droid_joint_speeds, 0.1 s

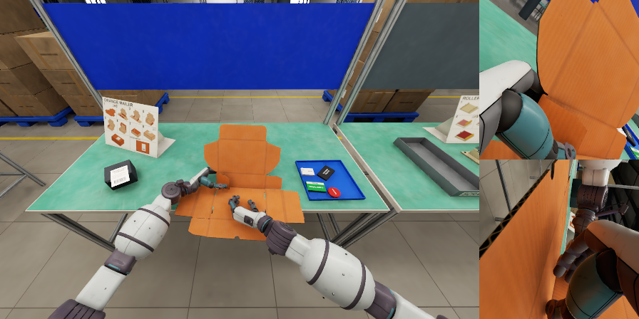R joints 23 40 -49 121 -11 -26 -24, 558 -21 20, 89 0 -46, 6 99 12, 38, tips 21 29 153, 30 87 154, 5 88 155. L joints 27 28 -20 91 100 -39 7, 670 75 45, -6 -97 -25, -100 6 0, 48, tips 22 -23 154, 30 -91 155, 6 -91 155. Torso joints 515. Base. Head 0 45. Camera 171 -1 690, 71 0 -71, 0 -100 0

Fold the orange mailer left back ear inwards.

[-0.02, 0.00, 0.01, 0.02, -0.01, 0.00, 0.00, 0.67, 0.000, 0.000, 0.000, 0.000, 0.000, 0.000, 0.000, 0.000, 0.000, -0.14, 0.36, 0.03, 0.31, -0.21, 0.03, 0.20, 0.62, -0.001, -0.010, -0.006, 0.000, 0.000, 0.000, 0.000, 0.000, 0.000, 0.000, 0.000, 0.000, 0.00, 0.00, 0.00]
